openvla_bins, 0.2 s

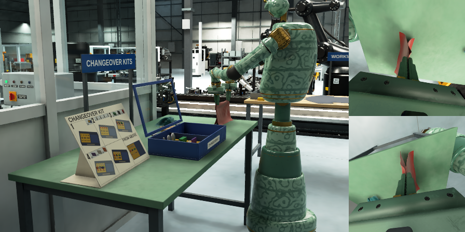R 403 -125 2675, -7 100 2, 89 7 -45, 2. L 296 -89 2477, 9 94 32, -89 -7 46, 2. Base. Camera 504, -1 -98 -17

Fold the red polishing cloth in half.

116 116 132 128 136 130 4 111 115 135 128 134 129 0 128 128 128
